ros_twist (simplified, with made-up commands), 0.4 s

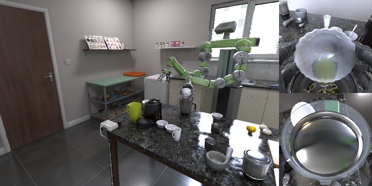R 544 -371 292, 32 -12 -94, -94 -18 -30, 126, tips 18 -77 145, 18 80 143, -18 80 143, -18 -78 144. L 540 -5 240, 72 59 -36, 64 -77 0, 75, tips 19 48 147, 18 -44 147, -18 -44 147, -18 44 146. Base. Camera 1585 983 628, -45 -85 -27, -88 47 -1

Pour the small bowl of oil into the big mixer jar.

right_twist: {linear: {x: 0.000, y: 0.000, z: 0.000}, angular: {x: 0.00, y: 0.00, z: 0.00}}
right_gripper: {position: 0.125}
right_thumb: {thumb_x: 0.000, thumb_y: 0.000, thumb_z: 0.000}
right_index: {index_x: 0.000, index_y: 0.000, index_z: -0.002}
right_middle: {middle_x: 0.000, middle_y: 0.002, middle_z: -0.002}
right_ring: {ring_x: 0.000, ring_y: 0.000, ring_z: 0.000}
left_twist: {linear: {x: -0.029, y: -0.024, z: 0.011}, angular: {x: 0.37, y: -0.45, z: 0.00}}
left_gripper: {position: 0.061}
left_thumb: {thumb_x: 0.000, thumb_y: 0.000, thumb_z: 0.000}
left_index: {index_x: 0.003, index_y: 0.001, index_z: 0.000}
left_middle: {middle_x: 0.003, middle_y: 0.001, middle_z: 0.000}
left_ring: {ring_x: 0.003, ring_y: -0.001, ring_z: 0.003}
cmd_vel: {linear: {x: 0.000, y: 0.000}, angular: {z: 0.000}}
